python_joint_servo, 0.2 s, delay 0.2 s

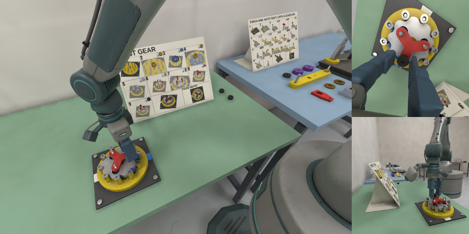R joints -32 41 97 0 41 127, 520 306 78, 0 0 -100, 100 -8 0, 36. Torso joints 230. Camera 175 368 499, 57 -45 -69, -65 -76 -4
arm.servo_j([-0.561, 0.722, 1.701, -0.005, 0.718, 2.219])
arm.gripper.move(0.036)
torso.move(0.230)

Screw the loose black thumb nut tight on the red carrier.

arm.servo_j([-0.583, 0.724, 1.695, 0.004, 0.716, 1.315])
